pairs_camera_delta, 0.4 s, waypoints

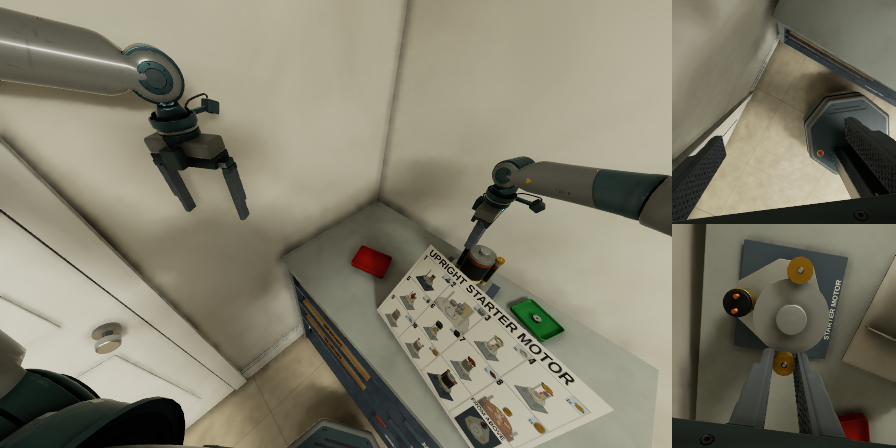R 448 61 739, 0 73 68, -75 45 -48, 22. L -274 -35 511, 0 74 68, 98 14 -16, 128. Base. Camera 1611, 0 -73 -68

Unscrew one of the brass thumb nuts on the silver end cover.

R: position x=+0 y=+0 z=+0 rotation rx=-0.1 ry=-46.1 rz=-42.6 grip=-22 | L: position x=+0 y=+0 z=+0 rotation rx=+0.1 ry=+0.0 rz=+0.0 | base forward=+0 left=+0 turn_left=+0.0
